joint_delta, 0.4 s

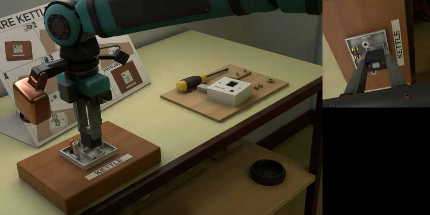R joints -15 1 105 0 75 -73, 636 156 106, 0 0 -100, -100 3 0, 33. Camera -66 643 577, 64 -62 -46, -72 -70 -5

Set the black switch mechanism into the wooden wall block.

R500502511500487500497
